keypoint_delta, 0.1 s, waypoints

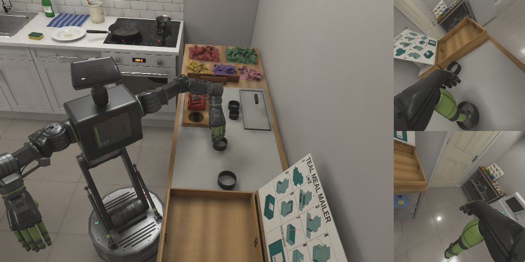R -436 831 424, 0 100 0, 58 0 -81, 96, tips 15 -12 123, 21 106 124, 4 106 125, -13 107 122, -28 104 102. L 127 1009 1048, 0 100 -1, -12 1 99, 73, tips 15 -3 124, 21 -91 126, 4 -91 126, -12 -92 121, -28 -90 108. Base. Camera 1140, 3 69 72, 100 -5 0

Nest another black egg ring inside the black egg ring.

R501500501499499499499500499 L499501501503501503504499494t500501500i500500500m500499500r500500500l500500500 B499500460
